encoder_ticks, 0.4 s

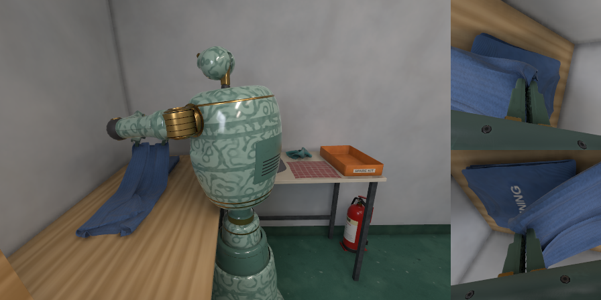R joints 97 7 -98 87 82 -94 68, 576 23 1014, 59 -1 -80, -59 68 -44, 4. L joints 89 23 -85 70 -142 72 81, 699 128 1013, 59 -9 -80, 57 -65 50, 4. Torso joints 345. Base. Camera -556 661 1357, 66 -68 -31, -73 -68 -4
3149,2127,933,3039,2980,980,2816,4,3061,2310,1077,2844,435,2866,2965,4,345,0,0,2048

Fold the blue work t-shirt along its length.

3155,2133,937,3043,2986,978,2812,0,3067,2304,1078,2836,439,2870,2960,0,345,0,0,2048
